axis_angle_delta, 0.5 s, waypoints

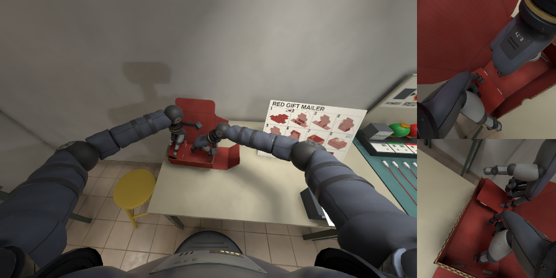R 554 41 809, 0 0 -100, 27 96 0, 51, tips 15 1 125, 15 91 125, 7 44 75, -10 40 66, -22 39 60. L 541 150 871, -45 22 -86, -87 11 48, 72, tips 15 13 123, 16 -106 123, 6 -43 74, -10 -40 66, -22 -39 60. Base. Head 0 50. Camera 127 -1 1442, 64 0 -77, 0 -100 0

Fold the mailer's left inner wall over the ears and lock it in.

right position: 0.0 0.1 0.0; rotation: -0.08 -0.91 0.41 0.3; gripper: 5.1; thumb: 0.1 0.1 0.0; index: 0.0 0.0 0.0; middle: 0.0 0.0 0.0; ring: 0.0 0.0 -0.1; little: 0.0 0.0 0.0
left position: -0.4 0.0 -0.1; rotation: -0.39 0.89 0.25 0.3; gripper: 6.8; thumb: 0.0 0.0 0.0; index: 0.0 0.9 0.3; middle: 0.1 0.1 -0.1; ring: 0.0 0.0 -0.1; little: 0.1 0.0 -0.1
head: 0.1 -0.1
